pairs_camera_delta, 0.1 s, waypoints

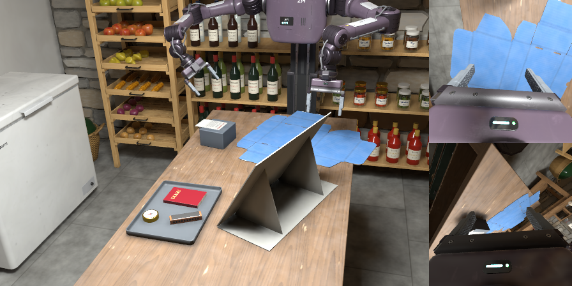R -34 -264 2104, 64 76 11, 72 -64 26, 110. L 423 -124 1766, -5 97 24, -91 -14 40, 110. Base. Camera 1694, -6 -89 -45

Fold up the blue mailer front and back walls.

R: position x=+104 y=+50 z=-61 rotation rx=-13.5 ry=-25.2 rz=-9.1 | L: position x=+0 y=+1 z=+0 rotation rx=+0.1 ry=+0.0 rz=+0.0 | base forward=+0 left=+0 turn_left=+0.0
